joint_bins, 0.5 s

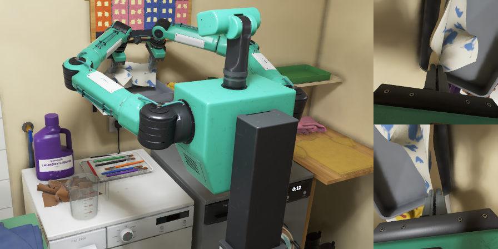R joints 103 15 -89 63 79 -80 -42, 811 -64 461, 47 2 -88, 88 0 47, 3. L joints 100 20 -83 66 73 -83 -44, 812 116 460, 48 0 -88, -88 2 -48, 3. Torso joints 783. Base. Camera -1011 776 991, 80 -46 -38, -48 -88 5

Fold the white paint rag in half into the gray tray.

128 128 128 128 128 128 128 0 128 128 128 128 128 128 128 3 128 128 128 128
